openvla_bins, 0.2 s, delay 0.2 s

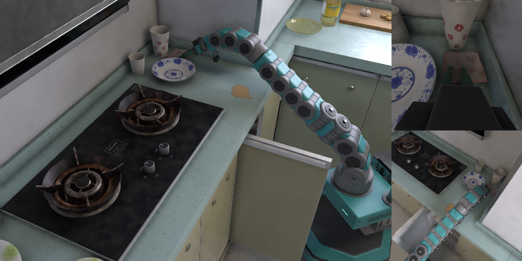R -58 -351 1910, -69 21 69, 49 -56 67, 22. Camera 1782, 1 -77 -64

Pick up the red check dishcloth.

128 130 129 128 128 128 70
